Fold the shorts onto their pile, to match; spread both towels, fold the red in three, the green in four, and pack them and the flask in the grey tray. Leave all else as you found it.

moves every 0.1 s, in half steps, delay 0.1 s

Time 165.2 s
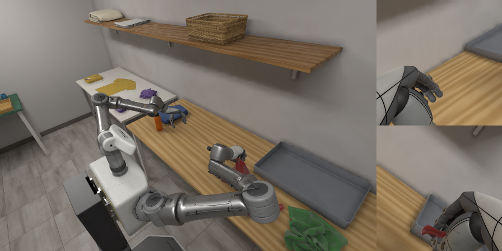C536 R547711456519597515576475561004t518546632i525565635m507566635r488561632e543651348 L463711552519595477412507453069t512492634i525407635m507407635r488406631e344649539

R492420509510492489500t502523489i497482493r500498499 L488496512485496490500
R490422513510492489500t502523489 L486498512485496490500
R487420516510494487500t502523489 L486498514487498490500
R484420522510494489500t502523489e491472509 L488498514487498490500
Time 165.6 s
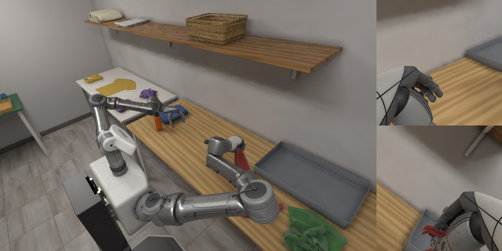C536 R546695459525594523570466563004t518546632i524565635m506566635r488561632e540646346 L461711554527591468414508450069t512492634i525407635m507407635r488406631e340650538

R481420527512494490500t502523489e490470515 L489498516487498492500
R478422533512492490500t502523489e493472519 L490498515487498492500
R478422535512492488500t502523489e494476525 L489498516487498490500
R476424539510494489500t502523489 L489498516487496490500
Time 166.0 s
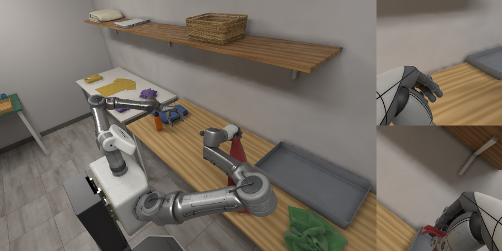C536 R542679466531590531564456563004t518546632i524566635m506566635r488561632e538640348 L459711557533586460415509448069t512492634i525407635m507407635r488406631e338651537

R473426542510494489500t502523489 L490498515487496492500
R470426546512492490500t502523489m500489496 L493496515487498492500
R468430546512492488500t502522489 L494498513487498492500
R468434546512494488500t502522489i499480492e493476545 L496498512487498490500
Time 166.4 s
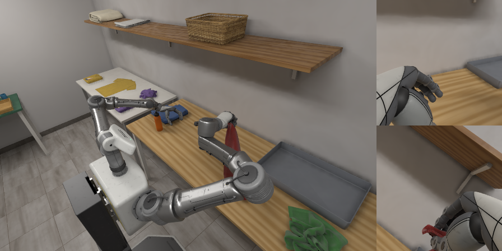C536 R537664476535585539558447562003t518547632i524566636m507566636r488561632e537635355 L457711561540579453417510446069t512492634i525407635m507407635r488406631e337652537

R468438548512494490500t502523489m499489495e490476547 L498498510487498490500
R468440548512492490500t502523489e492482547 L499498508485498490500
R470446548512492490500t502523489e492488547 L501498506485498492500
R470450548512494490500t502523489e492486551 L503496505484494489500
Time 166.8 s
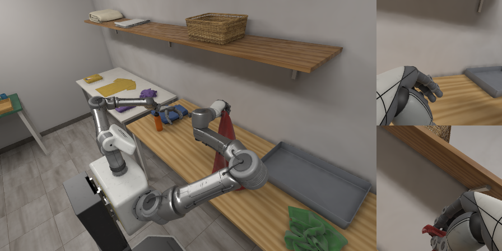C536 R531651487540579547551439560003t518547631i526566636m506567636r488561632e535630364 L457710563546571447418510443069t512492634i525407635m507407635r488406631e338654538

R468452549509494491500t502523489e489488555 L504498503480488487500
R465454553509494493500t502523489e488488559 L501498504476486486500
R462456557509494493500t502523489e486490561 L501500504476486486500e499526506
R460458558511494492500t502522489e484490564 L505498505476486486500
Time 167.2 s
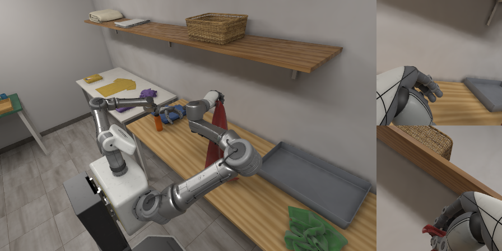C536 R524642498542574553545432558003t518547631i526566636m506567636r488561632e533626374 L459710564556558441424508436069t512492634i525407635m507407635r488406631e338657538

R460462560511494492500t502522489e483494566 L505500505476486488500
R457464564511494494500t502522489e481494570 L508498503476488486500
R457468564509494493500t502522489e477496569 L506500503476488486500
R463476553507496493500t502522489e480500560 L503500505480488489500
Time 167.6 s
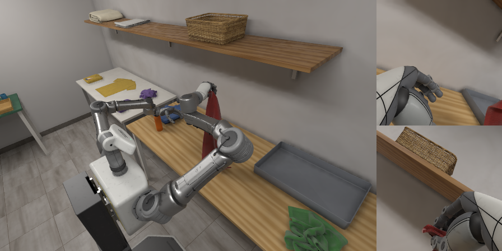C536 R516634512543568560540427555003t518547631i526566636m506567636r488561632e529624387 L461709566567542438431503428069t512492634i525407635m507407635r488406631e336663539

R474482536507496495500t502522489e487504544 L504498503485492492500
R487490516t502522489e494504525 L502496498493496495500
R498496502t502522489
Rt502522489 L501496494
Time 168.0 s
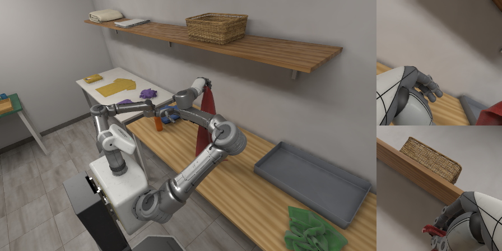C536 R511631520543565563537424554003t518547631i526566636m506567636r488561632e525623396 L461709567572533438435500424069t512492634i525407635m507407635r488406631e334670540

Rt502522489
Rt502522489
Rt502522489
Rt502522489
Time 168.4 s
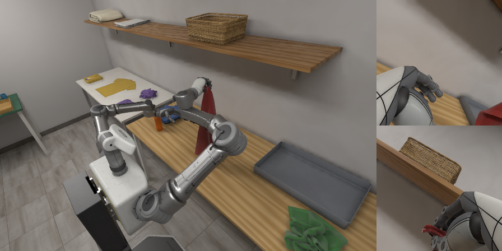C536 R511631520543565563537424553003t518547631i526566636m506567636r488561632e525623396 L461709567572533438435500424069t512492634i525407635m507407635r488406631e334670540

R501498494t502522489
Rt502522489
R501498494500500498500t502522489
Rt502522489
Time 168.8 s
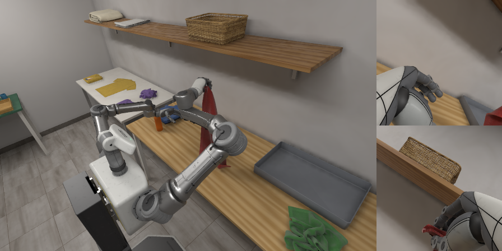C536 R511631520543565563537424553003t518547631i526566636m506567636r488561632e525623396 L461709567571533438435500424069t512492634i525407635m507407635r488406631e334670540

R499498496t502522489
Rt502522489
Rt502522489
Rt502522489
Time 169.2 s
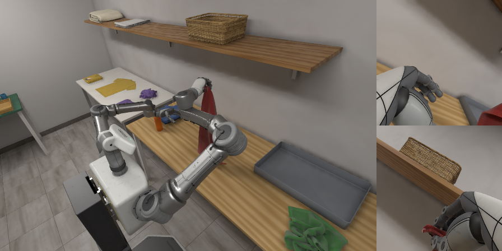C536 R511631520544564563536423553003t518547631i526566636m506567636r488561632e525623396 L461709567571533438435500424069t512492634i525407635m507407635r488406631e334670540

Rt502522489
Rt502522489
Rt502522489
Rt502522489
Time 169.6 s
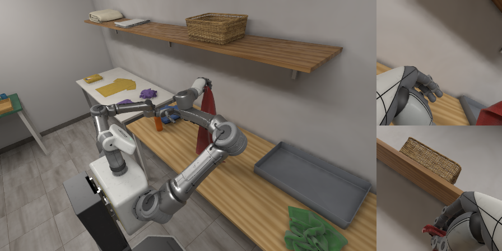C536 R511631520544564563536423553003t518547631i526566636m506567636r488561632e525623396 L461709567571533438435500424069t512492634i525407635m507407635r488406631e334670540

Rt502522489
Rt502522489
Rt502522489
Rt502522489
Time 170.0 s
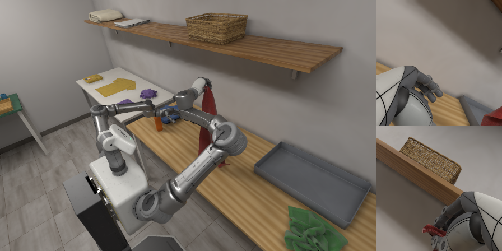C536 R511631520544564563536423553003t518547631i526566636m506567636r488561632e525623396 L461709567571533438435500424069t512492634i525407635m507407635r488406631e334670540

Rt502522489
Rt502522489
Rt502522489
Rt502522489
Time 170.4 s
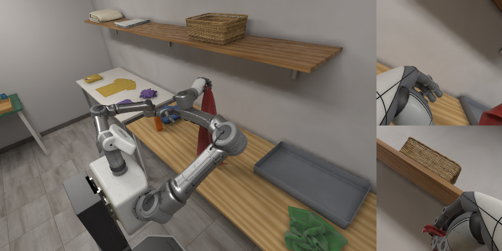C536 R511631520544564563536423553003t518547631i526566636m506567636r488561632e525623396 L461709567571533438435500424069t512492634i525407635m507407635r488406631e334670540

Rt502522489
Rt502522489
Rt502522489
Rt502522489
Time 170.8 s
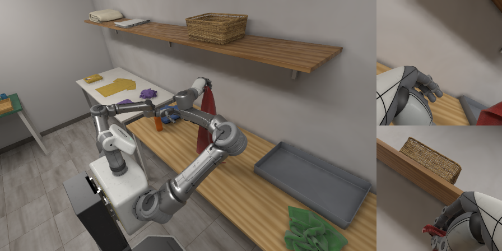C536 R511631520544564563536423553003t518547631i526566636m506567636r488561632e525623396 L461709567571533438435500424069t512492634i525407635m507407635r488406631e334670540

Rt502522489
Rt502522489
Rt502522489
Rt502522489
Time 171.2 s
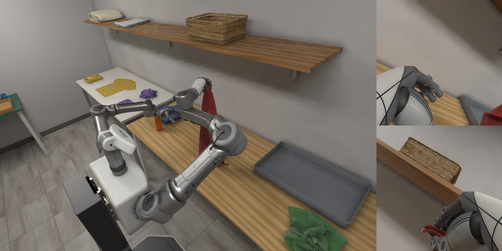C536 R511631520544564563536423553003t518547631i526566636m506567636r488561632e525623396 L461709567571533438435500424069t512492634i525407635m507407635r488406631e334670540

Rt502522489
Rt502522489
Rt502522489
Rt502522489
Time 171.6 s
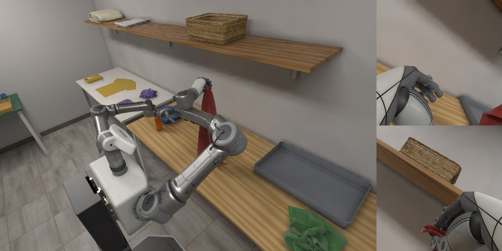C536 R511631520544564563536423553003t518547631i526566636m506567636r488561632e525623396 L461709567571533438435500424069t512492634i525407635m507407635r488406631e334670540

Rt502522489
Rt502522489
Rt502522489
Rt502522489
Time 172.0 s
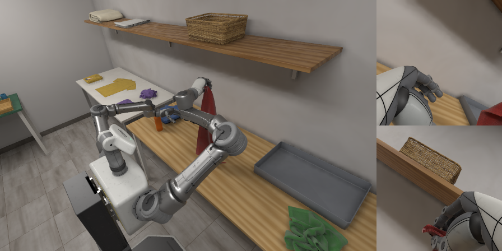C536 R511631520544564563536423553003t518547631i526566636m506567636r488561632e525623396 L461709567571533438435500424069t512492634i525407635m507407635r488406631e334670540

Rt502522489
Rt502522489
Rt502522489
Rt502522489
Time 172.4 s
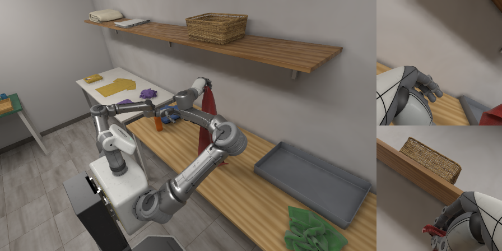C536 R511631520544564563536423553003t518547631i526566636m506567636r488561632e525623396 L461709567571533438435500424069t512492634i525407635m507407635r488406631e334670540

Rt502522489
Rt502522489
Rt502522489
Rt502522489
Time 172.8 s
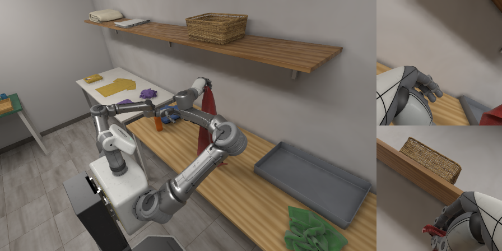C536 R511631520544564563536423553003t518547631i526566636m506567636r488561632e525623396 L461709567571533438435500424069t512492634i525407635m507407635r488406631e334670540

Rt502522489
Rt502522489
Rt502522489
Rt502522489
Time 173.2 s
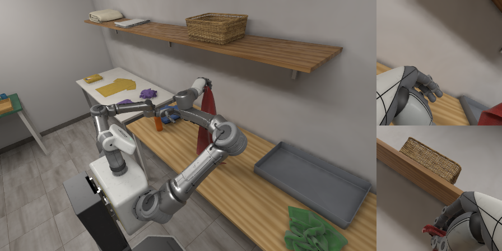C536 R511631520544564563536423553003t518547631i526566636m506567636r488561632e525623396 L461709567571533438435500424069t512492634i525407635m507407635r488406631e334670540

Rt502522489
Rt502522489
Rt502522489
Rt502522489
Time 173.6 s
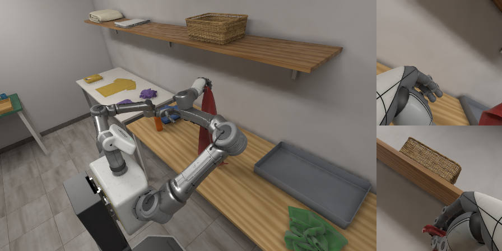C536 R511631520544564563536423553003t518547631i526566636m506567636r488561632e525623396 L461709567571533438435500424069t512492634i525407635m507407635r488406631e334670540

Rt502522489
Rt502522489
Rt502522489
Rt502522489
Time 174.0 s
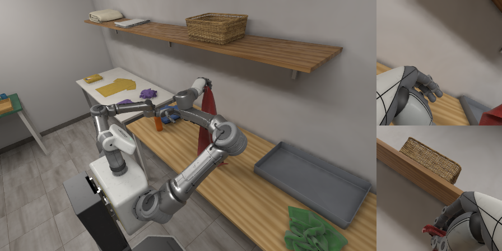C536 R511631520544564563536423553003t518547631i526566636m506567636r488561632e525623396 L461709567571533438435500424069t512492634i525407635m507407635r488406631e334670540

Rt502522489
Rt502522489
Rt502522489
Rt502522489
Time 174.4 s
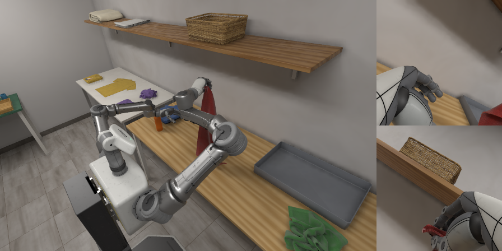C536 R511631520544564563536423553003t518547631i526566636m506567636r488561632e525623396 L461709567571533438435500424069t512492634i525407635m507407635r488406631e334670540

Rt502522489
Rt502522489
Rt502522489
Rt502522489
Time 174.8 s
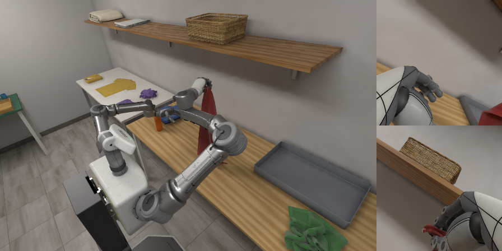C536 R511631520544564563536423553003t518547631i526566636m506567636r488561632e525623396 L461709567571533438435500424069t512492634i525407635m507407635r488406631e334670540

Rt502522489
Rt502522489
Rt502522489
Rt502522489
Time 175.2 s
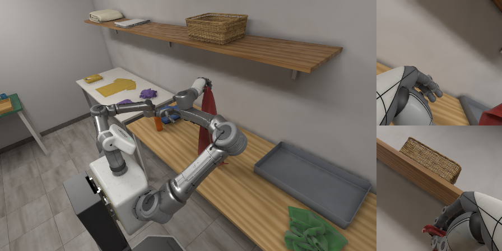C536 R511631520544564563536423553003t518547631i526566636m506567636r488561632e525623396 L461709567571533438435500424069t512492634i525407635m507407635r488406631e334670540

Rt502522489
Rt502522489
Rt502522489
Rt502522489
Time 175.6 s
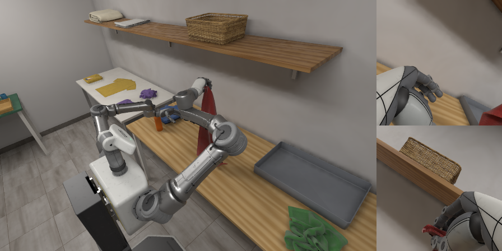C536 R511631520544564563536423553003t518547631i526566636m506567636r488561632e525623396 L461709567571533438435500424069t512492634i525407635m507407635r488406631e334670540

Rt502522489
Rt502522489
Rt502522489
Rt502522489
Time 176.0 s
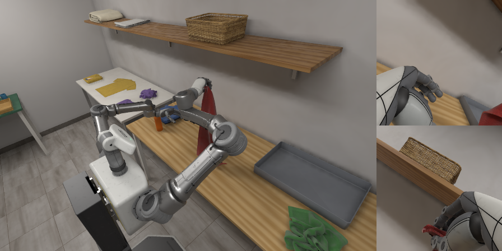C536 R511631520544564563536423553003t518547631i526566636m506567636r488561632e525623396 L461709567571533438435500424069t512492634i525407635m507407635r488406631e334670540

Rt502522489
Rt502522489
Rt502522489
Rt502522489
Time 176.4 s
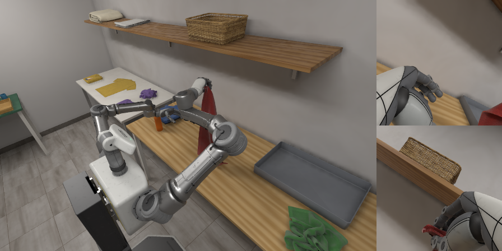C536 R511631520544564563536423553003t518547631i526566636m506567636r488561632e525623396 L461709567571533438435500424069t512492634i525407635m507407635r488406631e334670540

Rt502522489
Rt502522489
Rt502522489
R499492496t502522489 L502500490500498500500
R499486496t502522489 L505504481498496498500e496512499
R499478496502500498500t502522489 L509510469498494498500e494516499
